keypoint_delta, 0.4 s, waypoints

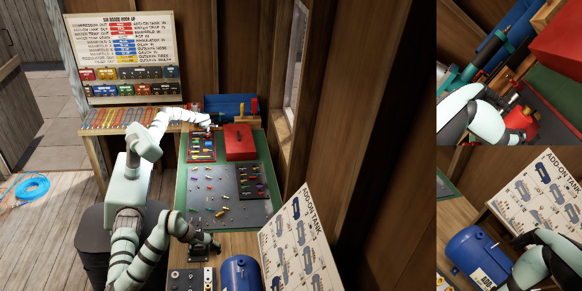R -73 999 711, 0 100 0, 100 0 5, 81, tips 13 -10 103, 18 89 104, 3 90 105. L -104 1302 1858, 0 100 -1, 4 -1 -100, 16, tips 13 -18 105, 13 -56 105, 6 -37 53. Base. Camera 1359, -1 60 80, 100 2 0

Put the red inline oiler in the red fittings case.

R500500499499500501499500501t500500500i500500500 L501501498499501516500500486t501486496i502514496m500500500 B500500500
